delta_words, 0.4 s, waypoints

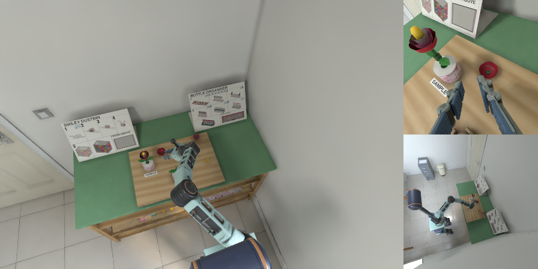R -221 1374 707, -63 74 25, 38 0 93, 30. Camera 1522, 0 85 53, 100 0 0

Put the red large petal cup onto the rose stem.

R left 39 down 56 away 73 ccw 2 tipleft 1 open 40
